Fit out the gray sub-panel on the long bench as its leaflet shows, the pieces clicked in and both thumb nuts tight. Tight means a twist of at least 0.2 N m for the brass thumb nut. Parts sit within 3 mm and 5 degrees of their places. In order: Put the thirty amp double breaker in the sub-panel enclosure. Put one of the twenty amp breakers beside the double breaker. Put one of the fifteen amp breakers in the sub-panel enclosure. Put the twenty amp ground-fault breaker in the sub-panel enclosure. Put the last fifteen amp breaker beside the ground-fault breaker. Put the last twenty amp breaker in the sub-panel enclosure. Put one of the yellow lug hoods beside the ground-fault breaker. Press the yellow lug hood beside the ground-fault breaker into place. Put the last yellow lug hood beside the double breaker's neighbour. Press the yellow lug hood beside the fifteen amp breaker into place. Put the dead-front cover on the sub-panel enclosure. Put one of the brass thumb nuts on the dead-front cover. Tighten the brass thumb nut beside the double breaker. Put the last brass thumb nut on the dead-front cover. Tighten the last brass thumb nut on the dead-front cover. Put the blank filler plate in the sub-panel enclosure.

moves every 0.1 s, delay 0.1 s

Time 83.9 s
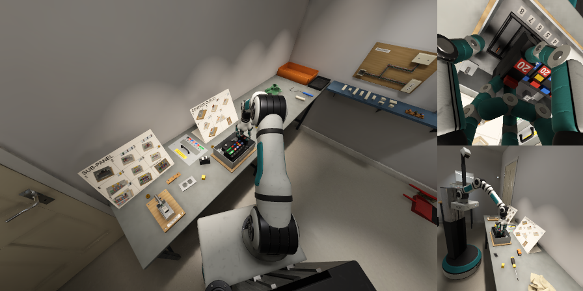C551 R538696432498600500413498451049t500439647i541487648m488483593r491512650l486495649e538576347

R500509498
R500507498
R500506499
R500506499
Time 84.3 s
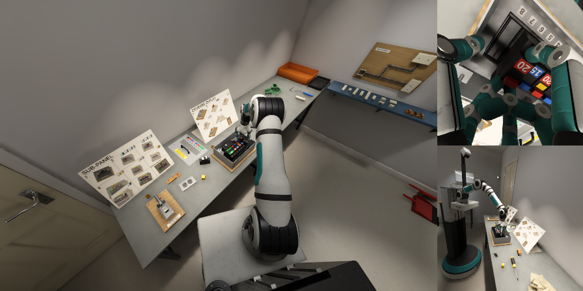C551 R538700431498600500413498451048t500439647i541487648m488483593r491512650l485495649e538578349

R500506499
hold
hold
hold
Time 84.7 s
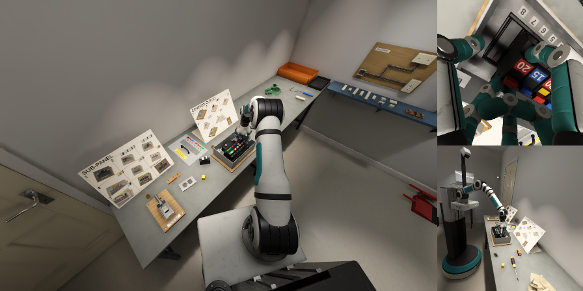C551 R538702432498600500413499451048t500439647i541487648m488483593r491512650l485495649e538579349

R500505499
R500509499
R500514498
R500518498
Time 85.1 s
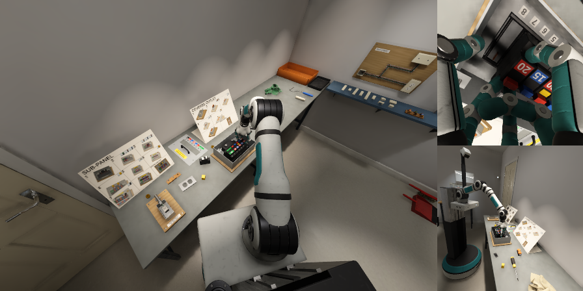C551 R538703433499600500413499451048t500439647i542487647m488483593r491511649l487495649e538580351

R501519497500500501500i491503499
Rr501498500
hold
hold
R501509496
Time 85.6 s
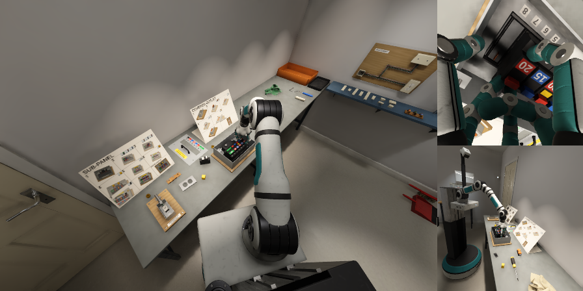C551 R538703434498600501413499451047t500439647i544486647m488483593r493511648l488495648e538581352

R501502496
R501498497
R501496497
R500496498r503498499
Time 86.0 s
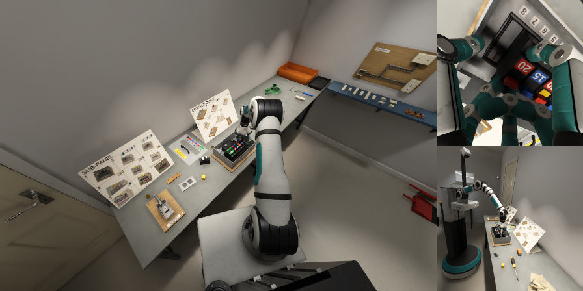C551 R538703432498600500413498451048t500439647i542486648m488483593r491511649l487495649e538579349

R500496498i492503499r504497498l506500497
Rl507501497
Ri493503499r503498499
Ri509497500r497504500l495498500
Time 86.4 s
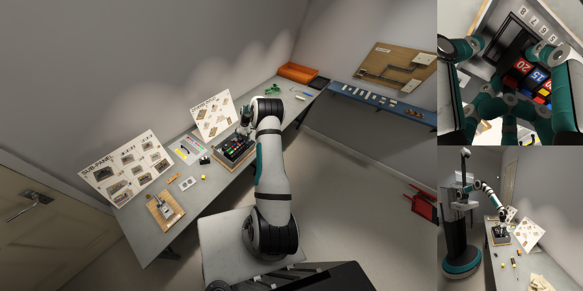C551 R538702431498600500413498451048t500439647i542486649m488483593r491511650l486495649e538579349

hold
Ri509497500r497505500l495498500
R501500499i506498499r497505500l495499500
Ri503499499r498505500l495499500
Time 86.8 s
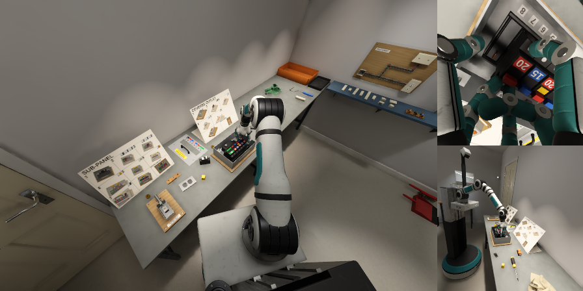C551 R538702432498600500413498451051t500439647i551483649m488483593r488515650l481493649e538579349

Rr498505500l495499500
Ri500500499r497505500
Rl498500499
R500499499r499502499
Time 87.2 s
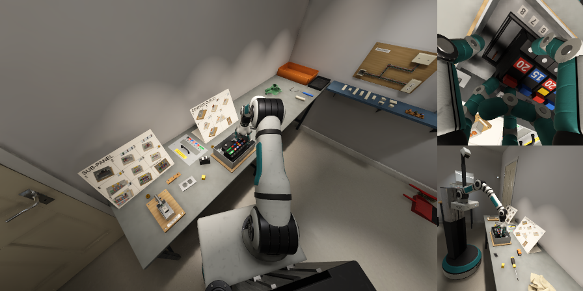C551 R538702432498600500413498451055t500439647i552483647m488483593r485520649l477492649e538579349

Rl500500499
Rr501499498l500500499
hold
Rl500500499
R500497499
R500486499
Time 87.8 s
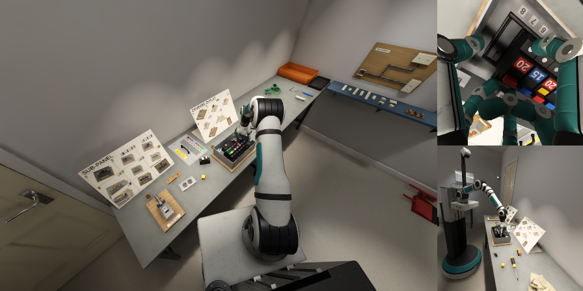C551 R538701431498600500413498451055t500439647i552483647m488483593r485520647l477493647e538579349

R499475497500501500500
R491473488500507500500
R480478478500515500500
R467486467499526500500
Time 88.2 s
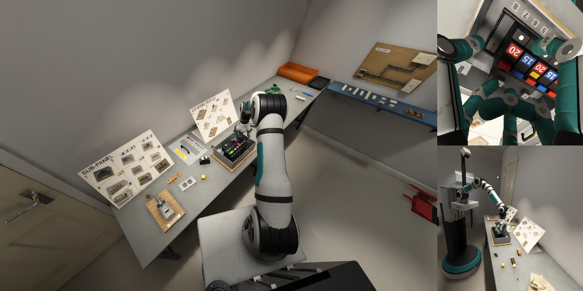C551 R534692427498600501408498461055t500439647i552483647m488483593r485520647l477492647e536570343

R459493459499534500500
R456498456499539500500
R458499456499541500500
R460499458499542500500
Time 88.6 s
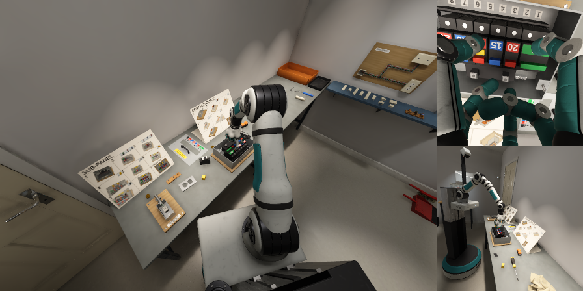C551 R516691409499600501401498515055t500439647i552483647m488483593r485520647l477492647e528559334

R462499460499543500500
R463499461499543500500
R463499462499543501500
R464500462499542501500
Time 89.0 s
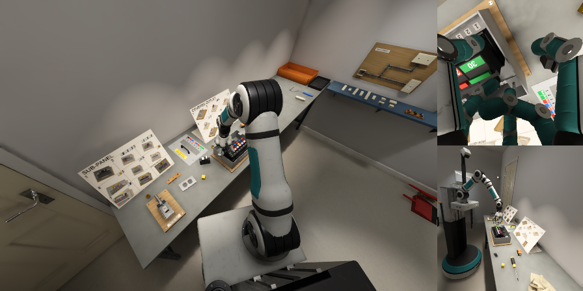C551 R500690392499600501429499570055t500439647i552483647m488483593r485520647l477492647e520552326

R465500462499541500500
R464502462499541500500
R463505462499541501500
R464510463499539501500
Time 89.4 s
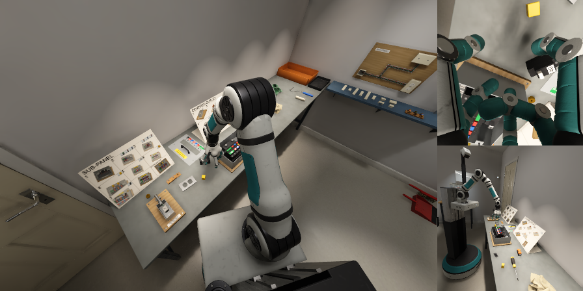C551 R484692376500600500482500598055t500439647i552483647m488483593r485520647l477492647e512549319

R468518466500536500500
R475527472500532500500
R487533484499526501500
R497536495499519501500
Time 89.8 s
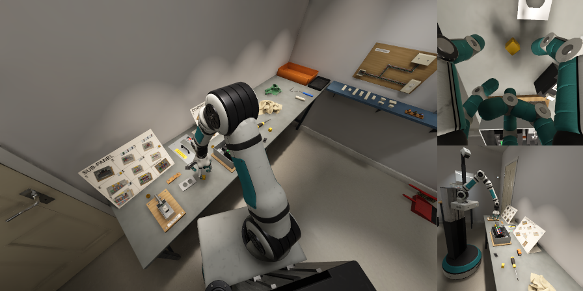C551 R473703365500600500528500596055t500439647i552483647m488483593r485520647l477492647e504554320

R501533499500512501500
R501524499501506501500
R501511499
R501502499500500500500
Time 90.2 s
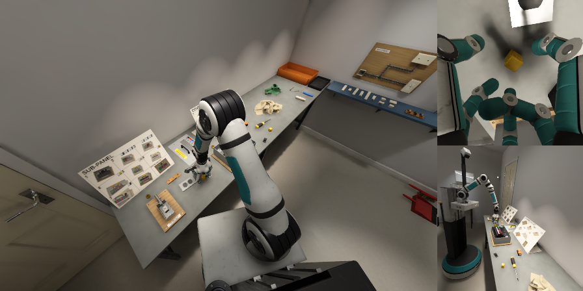C551 R473714365500600500539500592055t500439647i552483647m488483593r485520647l477492647e500560325

hold
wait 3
R502499500
hold
R502499500
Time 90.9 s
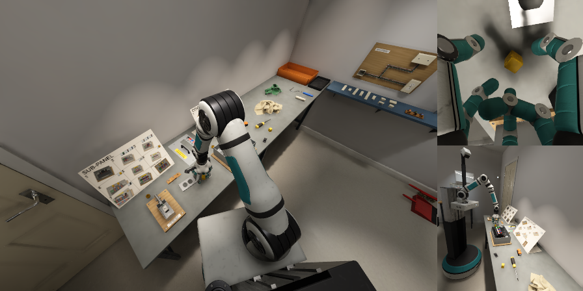C551 R473714365500600500539500592055t500439647i552483647m488483593r485520647l477492647e500560326

hold
hold
Ri495502500
Ri494502500
Ri494502500
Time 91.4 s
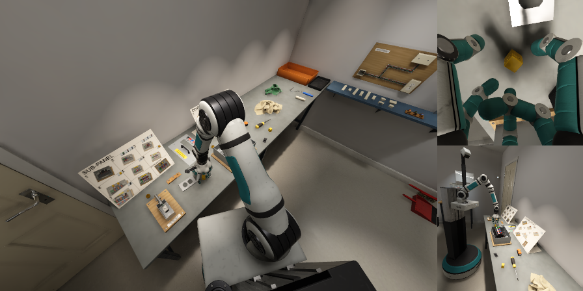C551 R473714365500600500539500592055t500439647i549484647m488483593r485520647l477492647e500560326

Ri495502500
Ri495502500
Ri495502500
Ri495502500
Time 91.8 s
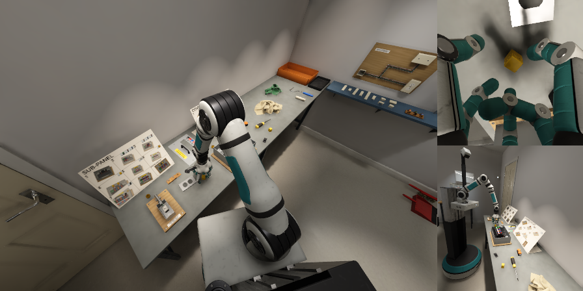C551 R473714365500600500539500592055t500439647i543486647m488483593r485520647l477492647e500560326

Ri495502500
Ri495502500
Ri495502500
Ri494502500
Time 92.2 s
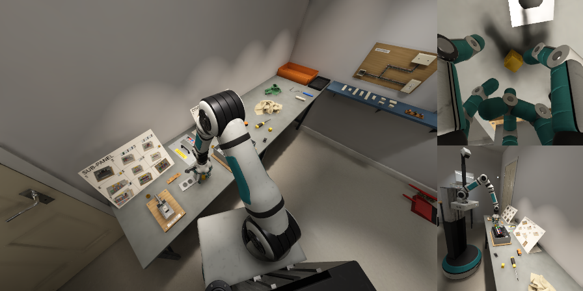C551 R473714365500600500539500592055t500439647i537488647m488483593r485520647l477492647e500560326

hold
R501500499
R501507500
R501514500
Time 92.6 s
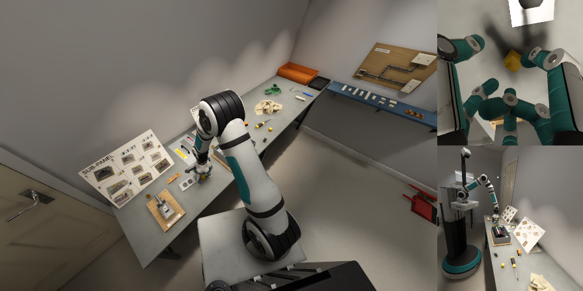C551 R473716365500600500539500592055t500439647i533489647m488483593r485520647l477492647e499561327

R501517500
R501516500
R501514500
R501511499
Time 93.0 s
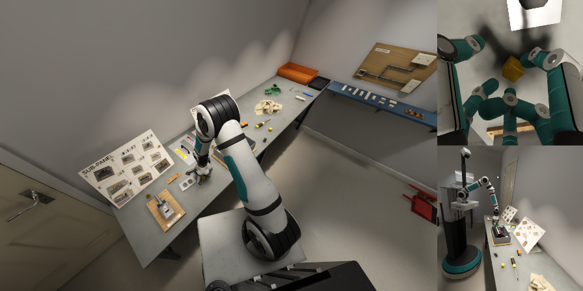C551 R473722365500600500539500592055t500439647i533490647m488483593r485520647l477492647e497567330

R501505499
hold
hold
Ri497501501r502497500l503501500
hold
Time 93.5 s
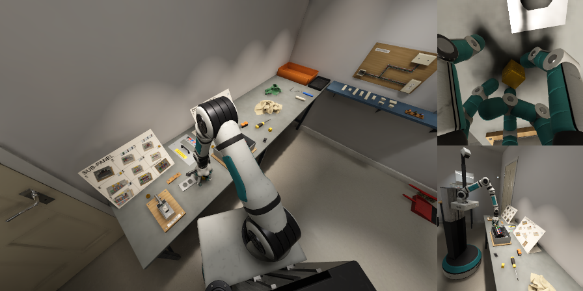C551 R473724365500600500539500592055t500439647i532490647m488483593r486520647l477493647e497568331

Ri497501501l503501500
Ri497501501r502497500l503501500
Ri496501500r502497500l503501500
Ri495501500r502497500l503501500
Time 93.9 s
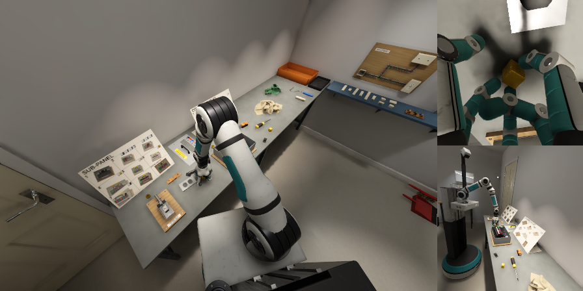C551 R473724365500600500539500592052t500439647i529491649m488483593r488516647l481494647e497568331

Ri495502499r502497500l503501500
Ri494502499r502497500l503501500
Ri494502498r502497500l503501500
Rr502497500l503501500
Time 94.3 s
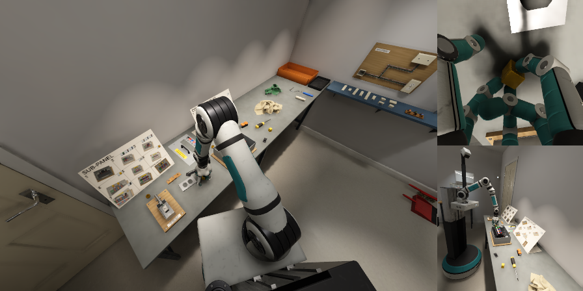C551 R473724365500600500539500592049t500439647i523493648m488483593r490513648l484495647e497568331

Ri495502498r502497500l503501500
Ri494502498r503498500l503501500
R501498499r503498500l503501500
R501488499i493502497l504500500
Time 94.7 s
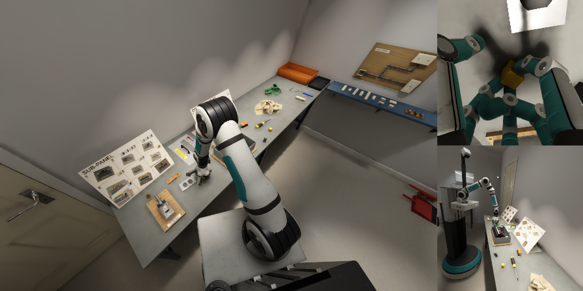C551 R473723365500600500539500592049t500439647i522493648m488483593r491512649l485496648e497568330

R501477499
R501467499i493502497r504498499
R501461499500501500500
R501457500
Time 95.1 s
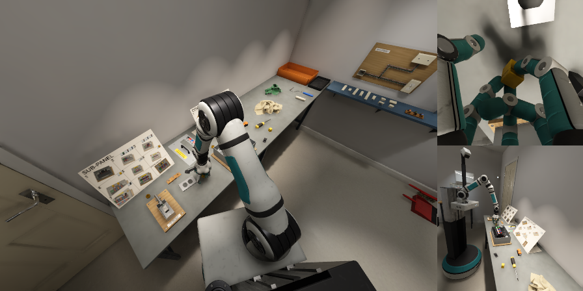C551 R473708365500600500540500592049t500439647i521493647m488483593r491513650l485495649e501559324

R502456500500500500500
R502459499
R501465499
R500479500
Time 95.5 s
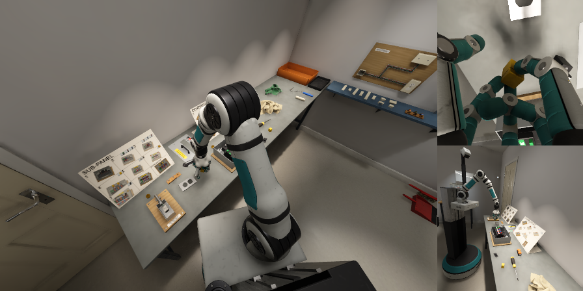C551 R473694365500600500540500592049t500439647i521493647m488483593r491513650l485495649e507548315

hold
hold
hold
R502499499
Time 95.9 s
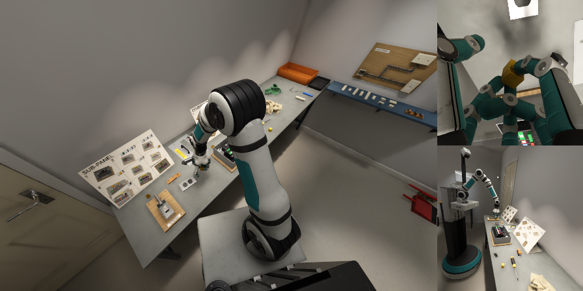C551 R473692365500600500540500592049t500439647i521493647m488483593r491513650l485495649e507548314

B505500500
B513499500
B522499500
B530499500
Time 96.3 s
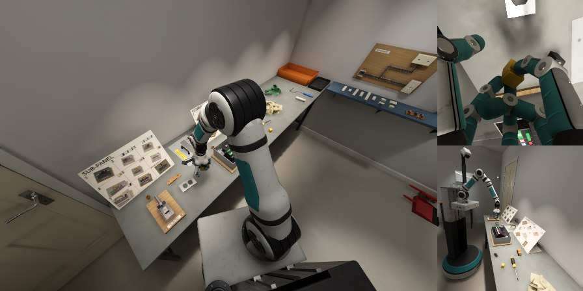C551 R473692366500600500540500592049t500439647i521493647m488483593r491513650l485495649e507548316

B537499500
B543498500
B547498500
R501499500 B549498500
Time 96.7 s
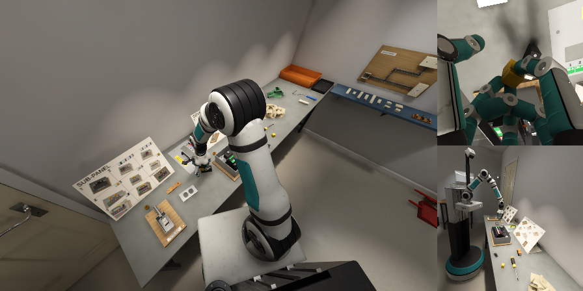C551 R473692366500600500540500592049t500439647i521493647m488483593r491513650l485495649e507548315

B549498500
B547498500
B543499501
B538499501
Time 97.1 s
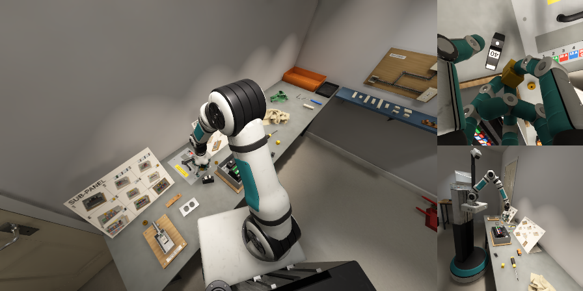C551 R473692365500600500540500592049t500439647i521493647m488483593r491513650l485495649e508548312

B532499500
B525499500
B516499500
B507499500
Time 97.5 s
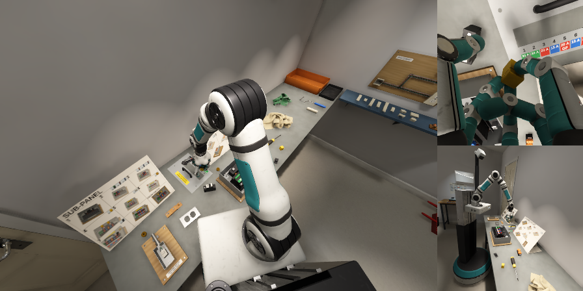C551 R473692364500600500540500592049t500439647i521493647m488483593r491513650l485496649e508548313

hold
hold
hold
hold
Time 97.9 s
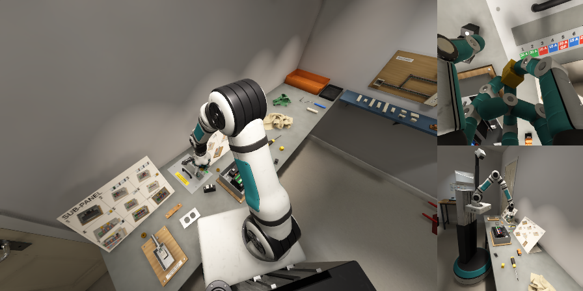C551 R473692365500600500540500592049t500439647i521493647m488483593r491513650l485495649e507548315

hold
hold
hold
R510492502500506500500
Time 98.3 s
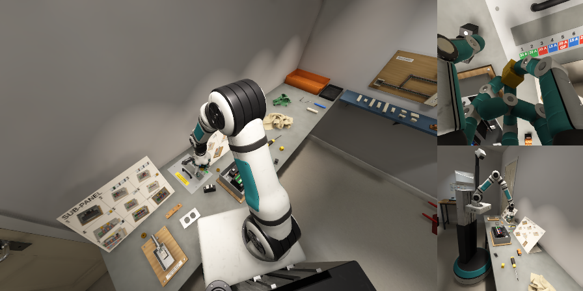C551 R473692365500600500540500592049t500439647i521493647m488483593r491513650l485495649e508548314

R520486505500514500500
R532486508500525500500
R539490510500534500500
R542494511500539500500
